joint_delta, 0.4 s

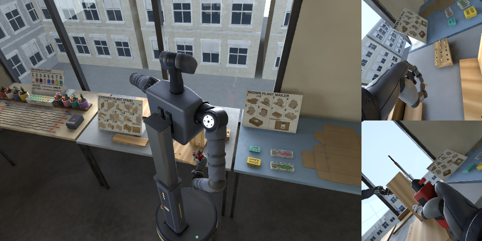R joints -24 23 -60 70 28 72 52, 153 -16 943, 37 93 5, 89 -37 26, 0, tips 24 33 125, 21 47 112, 6 33 95, -8 33 95, -26 44 104. L joints 37 70 -78 114 38 -28 27, 417 256 981, 0 0 -100, -81 59 0, 0, tips 18 -35 106, 20 -53 108, 7 -44 67, -10 -42 60, -21 -40 54. Torso joints 928. Base. Camera -629 -746 2225, 50 55 -67, 69 -72 -8

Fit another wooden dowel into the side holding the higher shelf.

R502503502505504492501500t496521495i499486492m501493483r502493490l509492494 L507494497492512497491500t501497498i500504498m500500499r500500499l500500500 B447498558
